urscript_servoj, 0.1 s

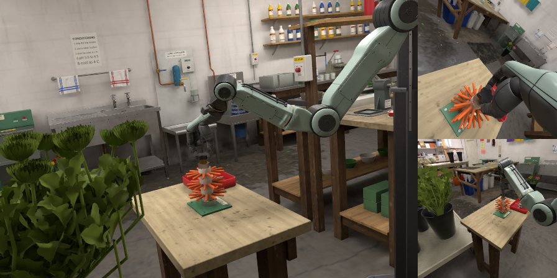R joints 25 35 87 -26 -94 37, 661 -353 200, 1 -1 -100, 33 -94 1, 23, tips 12 27 148, 22 84 150, 8 54 76, -13 52 68. Torso joints 674. Camera 1179 721 508, -45 -87 -21, -87 48 -12
servoj([0.4354, 0.6137, 1.5233, -0.4481, -1.6359, 0.6520])
rq_move(204)
set_thumb([0.012, 0.027, 0.148])
set_index([0.022, 0.084, 0.150])
set_middle([0.008, 0.054, 0.076])
set_ring([-0.013, 0.052, 0.068])
set_torso([0.674])

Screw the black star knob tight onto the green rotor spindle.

servoj([0.4446, 0.6089, 1.5312, -0.4176, -1.6224, 0.6129])
rq_move(237)
set_thumb([0.031, 0.061, 0.138])
set_index([0.025, 0.054, 0.140])
